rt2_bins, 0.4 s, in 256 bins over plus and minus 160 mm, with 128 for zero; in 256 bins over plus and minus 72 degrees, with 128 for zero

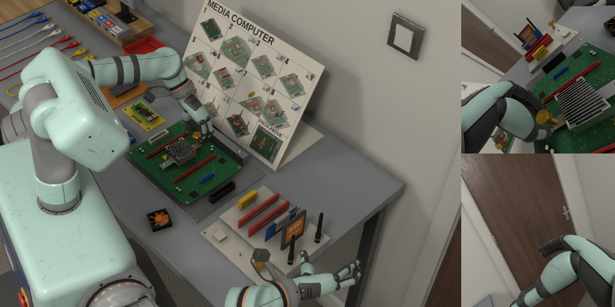R 439 -176 257, 72 60 -34, 67 -74 11, 81, tips 13 -10 103, 18 89 104, 3 90 105. L 457 414 62, 0 0 -100, -44 90 0, 21, tips 13 -21 105, 18 -55 106, 4 -54 105. Base. Camera -85 -733 1306, 34 61 -72, 88 -48 1

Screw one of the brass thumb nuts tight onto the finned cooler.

0 128 128 128 128 128 128 0 128 128 128 128 128 128 128 128 128 128 128 128 129 128 121 208 128 124 127 128 130 127 128 131 128 128 128 128
